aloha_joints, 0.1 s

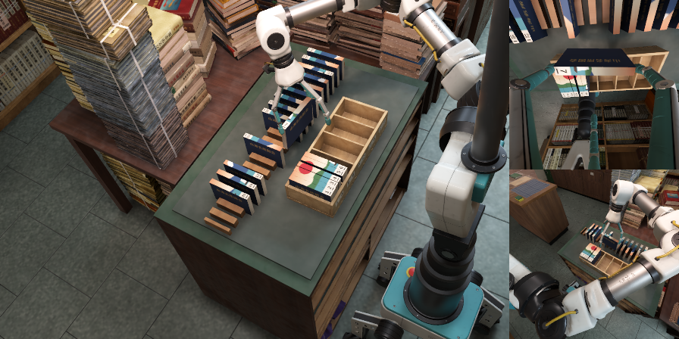R joints 117 35 -110 84 -59 96 -9, 509 -113 247, -29 3 -96, -55 -82 14, 154, tips 0 -87 199, 76 45 200, -65 37 203. Torso joints 275. Base. Camera -18 717 1397, 40 -42 -81, -84 -52 -15
[2.047, 0.605, -1.917, 1.469, -1.024, 1.671, -0.166, 0.88, 0.000, -0.087, 0.199, 0.076, 0.045, 0.200, -0.065, 0.037, 0.203, 0.275, 0.000, 0.000, 0.000]

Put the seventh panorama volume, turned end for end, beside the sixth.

[2.051, 0.593, -1.874, 1.583, -1.117, 1.754, -0.523, 0.79, 0.000, -0.079, 0.201, 0.067, 0.034, 0.203, -0.065, 0.037, 0.203, 0.275, 0.000, 0.000, 0.000]
